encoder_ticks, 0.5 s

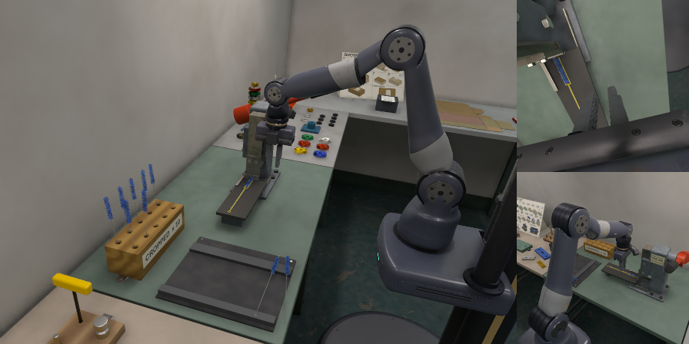R joints 8 32 80 0 68 84, 523 -65 157, -1 0 -100, -100 4 0, 18. Torso joints 462. Base. Camera 330 963 660, 20 -87 -46, -96 -26 6
2138,2414,2960,2045,2821,3007,18,462,0,0,2048

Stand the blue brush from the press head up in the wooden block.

2119,2603,2804,2048,2785,3025,18,462,0,0,2048
